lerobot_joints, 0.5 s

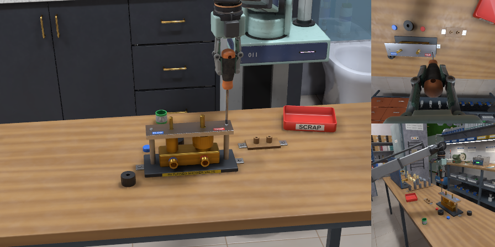R joints 19 109 207 207 0 -109 -23, 831 -264 271, 0 0 -100, -8 100 0, 30. Torso joints 503. Base. Camera 2130 -461 798, -89 6 -46, 8 100 -2
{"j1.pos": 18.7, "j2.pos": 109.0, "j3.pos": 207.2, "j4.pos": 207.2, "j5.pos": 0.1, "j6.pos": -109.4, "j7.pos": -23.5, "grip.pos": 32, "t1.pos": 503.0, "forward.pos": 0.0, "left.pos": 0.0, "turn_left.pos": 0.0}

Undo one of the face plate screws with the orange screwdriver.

{"j1.pos": 18.7, "j2.pos": 109.1, "j3.pos": 205.6, "j4.pos": 205.6, "j5.pos": -0.1, "j6.pos": -109.1, "j7.pos": -96.0, "grip.pos": 22, "t1.pos": 502.8, "forward.pos": 0.0, "left.pos": 0.1, "turn_left.pos": 0.0}
